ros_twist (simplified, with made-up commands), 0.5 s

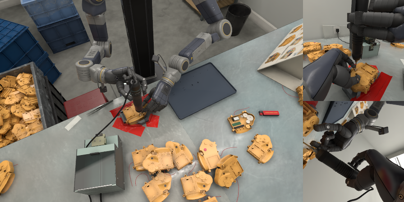R 518 -150 188, 96 27 8, -27 96 0, 39, tips 16 21 125, 24 75 126, 7 74 126, -10 42 57, -22 42 52. L 504 -131 55, 5 -75 -66, -91 24 -34, 13, tips 16 -27 124, 15 -66 125, 6 -43 74, -10 -41 67, -21 -39 60. Base. Camera 883 -178 738, -50 11 -86, 28 96 -4

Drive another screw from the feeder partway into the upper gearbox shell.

right_twist: {linear: {x: -0.001, y: 0.002, z: -0.011}, angular: {x: 0.00, y: 0.00, z: 0.00}}
right_gripper: {position: 0.023}
right_thumb: {thumb_x: 0.000, thumb_y: 0.000, thumb_z: 0.000}
right_index: {index_x: 0.000, index_y: 0.000, index_z: 0.000}
right_middle: {middle_x: 0.000, middle_y: 0.000, middle_z: 0.000}
right_ring: {ring_x: 0.000, ring_y: 0.000, ring_z: 0.000}
right_little: {little_x: 0.000, little_y: 0.000, little_z: 0.000}
left_twist: {linear: {x: 0.000, y: 0.000, z: 0.000}, angular: {x: 0.00, y: 0.00, z: 0.00}}
left_gripper: {position: 0.019}
left_thumb: {thumb_x: 0.000, thumb_y: 0.000, thumb_z: 0.000}
left_index: {index_x: 0.000, index_y: 0.000, index_z: 0.000}
left_middle: {middle_x: 0.000, middle_y: 0.000, middle_z: 0.000}
left_ring: {ring_x: 0.000, ring_y: 0.000, ring_z: 0.000}
left_little: {little_x: 0.000, little_y: 0.000, little_z: 0.000}
cmd_vel: {linear: {x: 0.000, y: 0.000}, angular: {z: 0.000}}
